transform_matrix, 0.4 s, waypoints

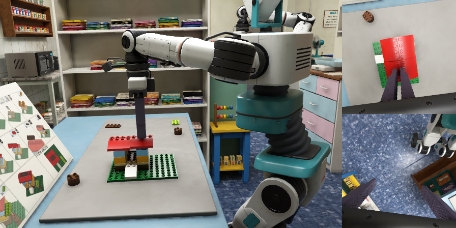R 341 -377 1080, 0 0 -100, 0 100 0, 128. L 229 502 958, 0 0 -100, 67 -74 0, 9. Base. Camera -353 1082 1222, 61 -75 -25, -78 -62 -3
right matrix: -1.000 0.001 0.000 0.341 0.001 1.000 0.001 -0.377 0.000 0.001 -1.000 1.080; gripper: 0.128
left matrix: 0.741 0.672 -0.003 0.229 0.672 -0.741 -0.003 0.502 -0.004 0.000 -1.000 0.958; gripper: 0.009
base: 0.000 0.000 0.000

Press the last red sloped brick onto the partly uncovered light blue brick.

right matrix: -1.000 0.001 0.000 0.341 0.001 1.000 0.000 -0.377 0.000 0.000 -1.000 1.080
left matrix: 0.743 0.670 -0.004 0.229 0.670 -0.743 -0.003 0.502 -0.005 -0.001 -1.000 0.958; gripper: 0.044
